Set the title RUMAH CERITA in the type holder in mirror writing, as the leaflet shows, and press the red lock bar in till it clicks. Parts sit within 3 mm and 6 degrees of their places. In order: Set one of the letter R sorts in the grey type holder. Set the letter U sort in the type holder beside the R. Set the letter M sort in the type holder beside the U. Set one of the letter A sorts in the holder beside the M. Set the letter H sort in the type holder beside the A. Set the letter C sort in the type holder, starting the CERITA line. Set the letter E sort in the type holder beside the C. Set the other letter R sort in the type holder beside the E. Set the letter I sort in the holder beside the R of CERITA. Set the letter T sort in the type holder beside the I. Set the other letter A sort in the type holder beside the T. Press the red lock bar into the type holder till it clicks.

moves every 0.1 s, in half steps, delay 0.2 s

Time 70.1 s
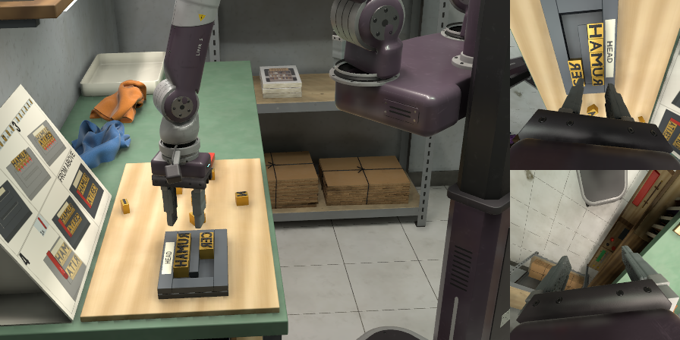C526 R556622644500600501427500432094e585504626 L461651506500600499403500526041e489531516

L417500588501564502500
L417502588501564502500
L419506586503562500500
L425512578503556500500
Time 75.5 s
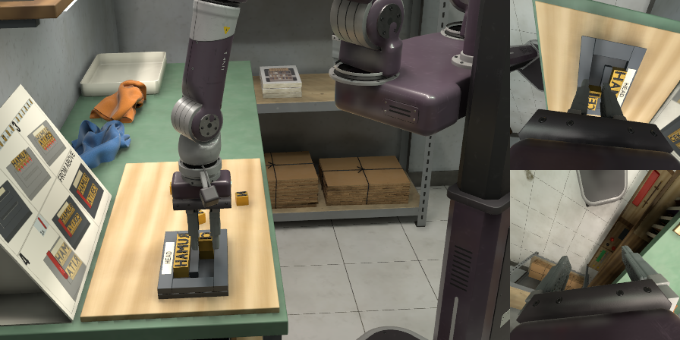C526 R556622644500600500427500432094e585504626 L473653487500600500400500496024e495532503

hold
L501504502500498500500
L500508503
L500510503
L501508502
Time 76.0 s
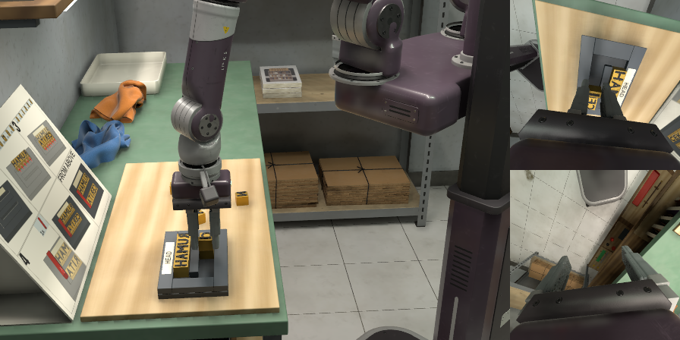C526 R556622644500600500427500432094e585504626 L473654488500600500400500495024e495532503

L503508500
L503508500
L503510500
L501510502
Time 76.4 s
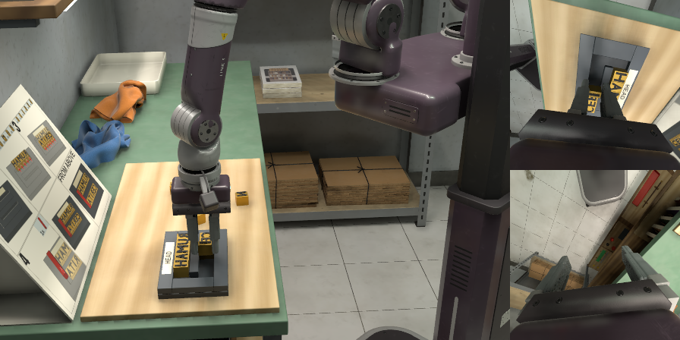C526 R556622644500600500427500432094e585504626 L472656488500600500400500495024e494534503

L503508503
L502506506
L502506506
L501504504
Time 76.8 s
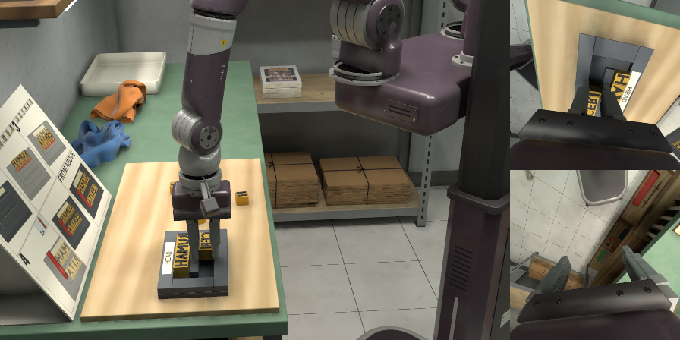C526 R556622644500600500427500432094e585504626 L473659488500600500400500495024e493536502

hold
L503502503500500500510
L503502503500500500507
hold
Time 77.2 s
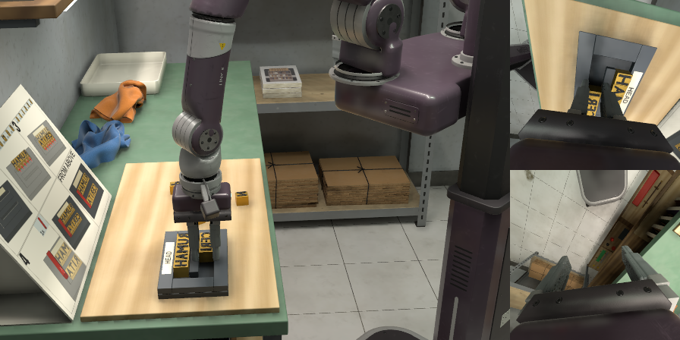C526 R556622644500600500427500432094e585504626 L473660488500600500400500495024e492537503

hold
hold
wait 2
L501482502
L500466503500498500500
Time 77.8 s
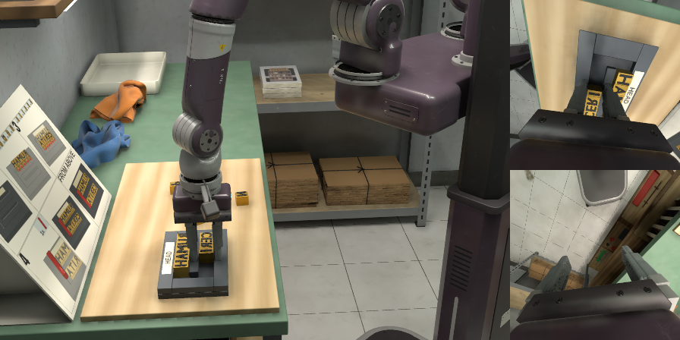C526 R556622644500600500427500432094e585504626 L473660489500600500400500495031e492537503

L499462514500494500500
L498468531500488500510
L493476559500476500500
L488484587500466500500
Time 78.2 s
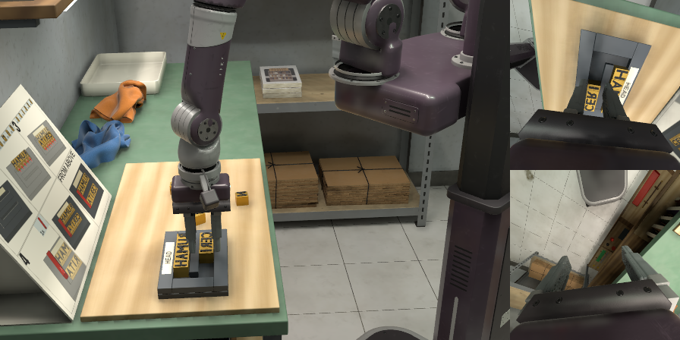C526 R556622644500600500427500432094e585504626 L472655490500600500400500493031e494533505

L484490601500460500500
L485496605500458500500
L484498607500458500500
L484500607502458499500
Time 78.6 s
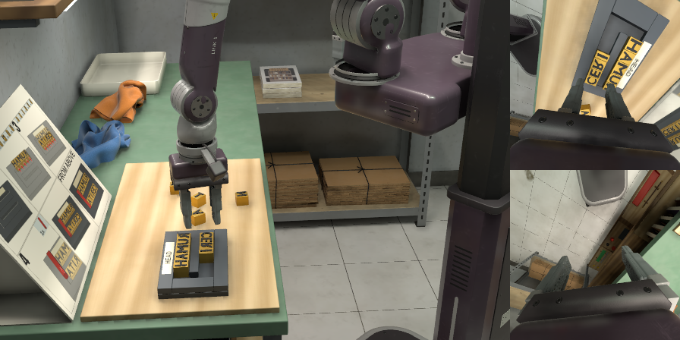C526 R556622644500600501427500432094e585504626 L470651506500600499404499471041e491528516

L484502607502458499500
L485506605503460500500
L487512596501462502500
L488516581501468502500
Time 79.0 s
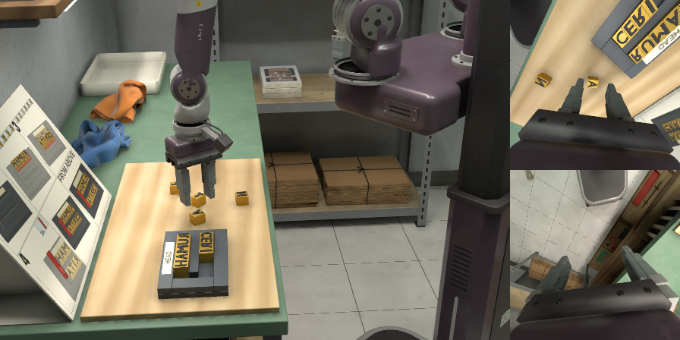C526 R556622644500600501427500432094e585504626 L466652529500600499418500442041e486528533

L493516559503478500500
L497510537503486500500
L502504517
L501500504
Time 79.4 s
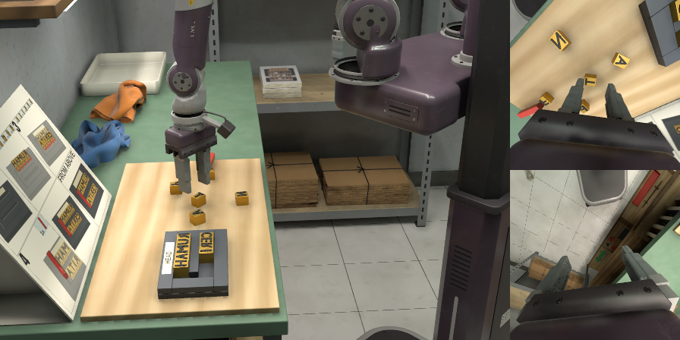C526 R556622644500600500427500431094e585504626 L463655546500600499434500425041e484531545

hold
L503498500500500500500
hold
hold
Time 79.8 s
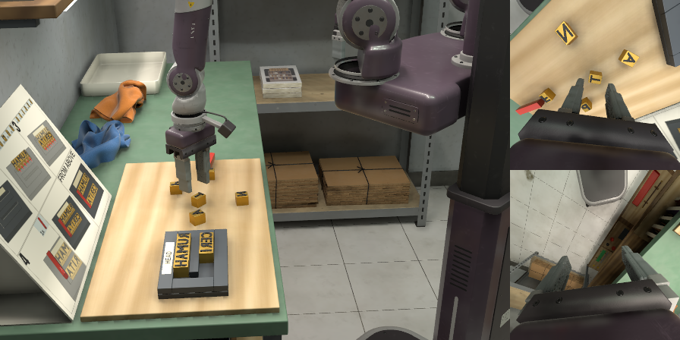C526 R556622644500600500427500432094e585504626 L463656548500600500436500423041e483532547

hold
hold
L502498499
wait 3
L504510499
L504522499
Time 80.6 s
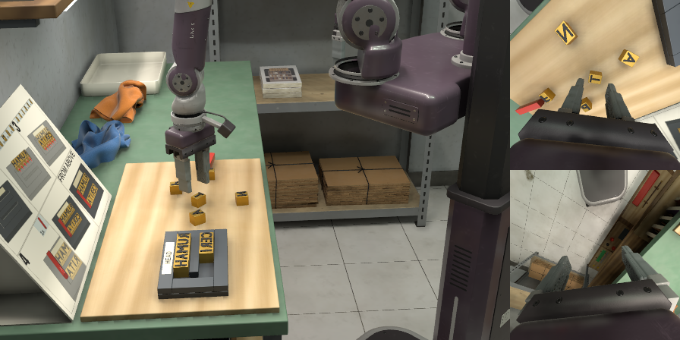C526 R556622644500600500427500432094e585504626 L463656548501600500436500423041e483532547

L504526499
L504524499500498500490
L504516499
L501508502500500503500
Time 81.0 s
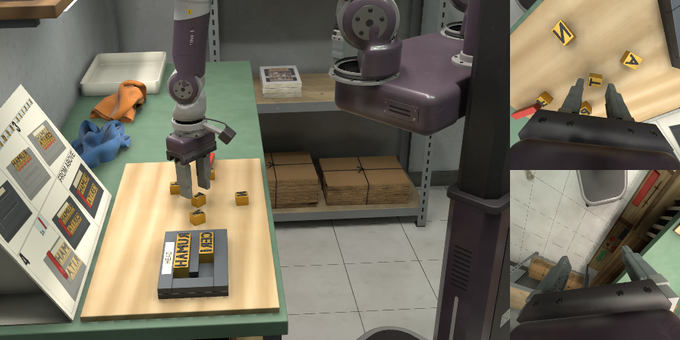C526 R556622644500600500427500432094e585504626 L463660548501600500436500423041e482535547

L503502500
hold
hold
L503498500500500500480
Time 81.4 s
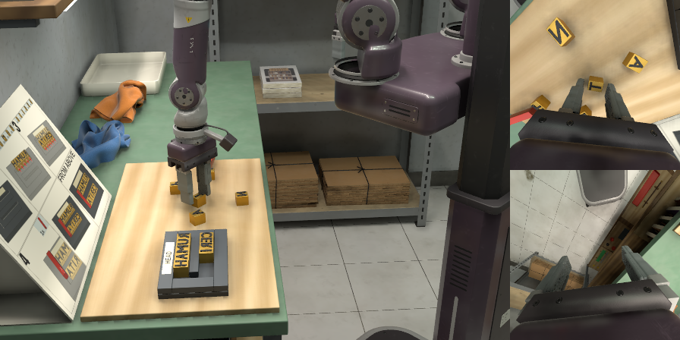C526 R556622644500600500427500432094e585504626 L463663548500600500436500423031e481538547

hold
hold
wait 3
L503478500
L502458499500498500500
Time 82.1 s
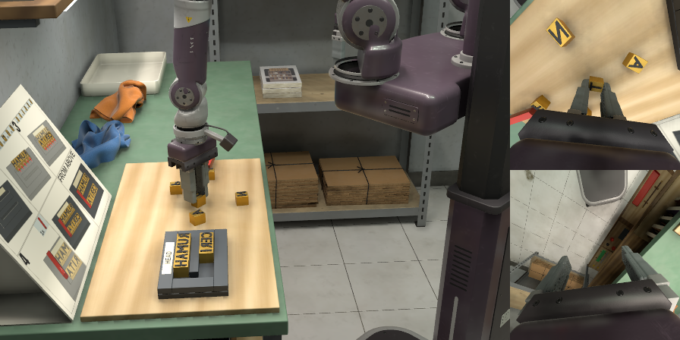C526 R556622644500600500427500432094e585504626 L463663548500600500436500423025e481538547

L504448489500488500500
L506452476500476500500
L510462454500452500500
L512476434500432500500
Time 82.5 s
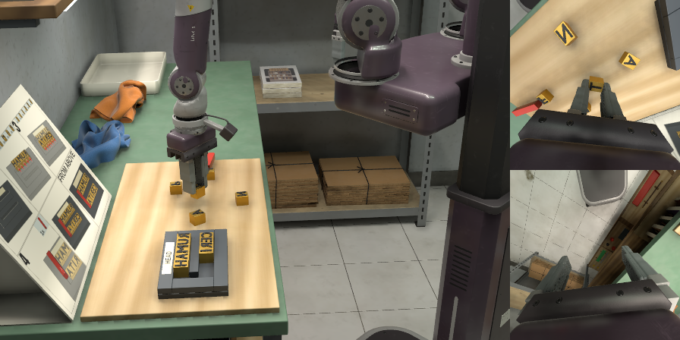C526 R556622644500600500427500432094e585504626 L463656547500600500439500421025e484532546

L514488422499420498500
L514494419499416498500
L514498419500414500500
L516498417500414500500
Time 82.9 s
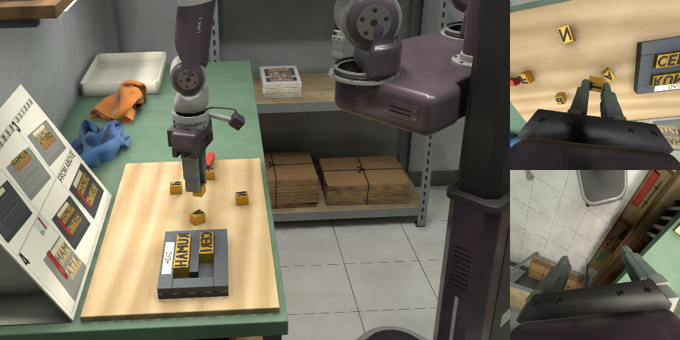C526 R556622644500600500427500432094e585504626 L465650535500600500480500402025e487527536

L516498417497414500500
L514498419497414500500
L514498419497414500500
L514500419499414498500
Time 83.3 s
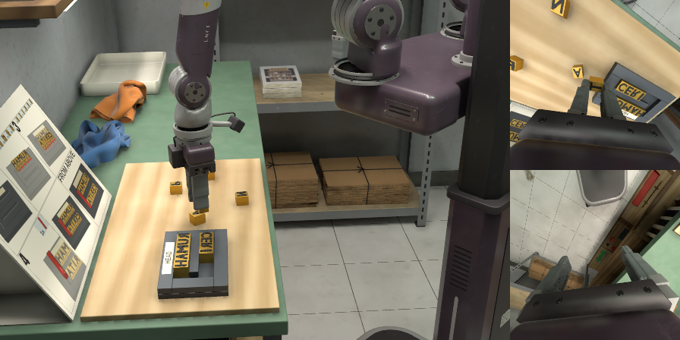C526 R556622644500600500427500432094e585504626 L468650517500600501542501409025e489527523

L513500417499414498500
L513502417497416500500
L512508426497424500500
L512510437498434501500
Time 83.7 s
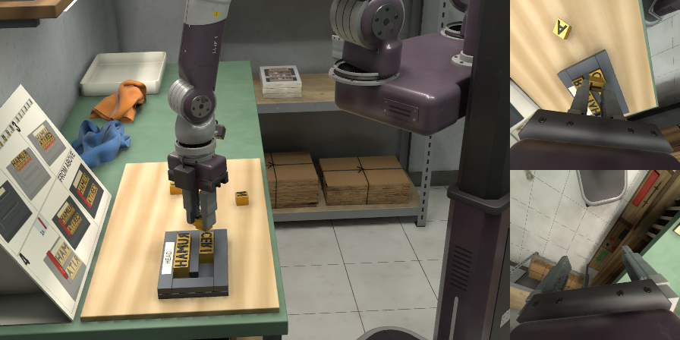C526 R556622644500600500427500432094e585504626 L470650500500600501588500453025e493528512

L509508455498452501500
L506506474497470500500
L502502487
L502500496500496500500
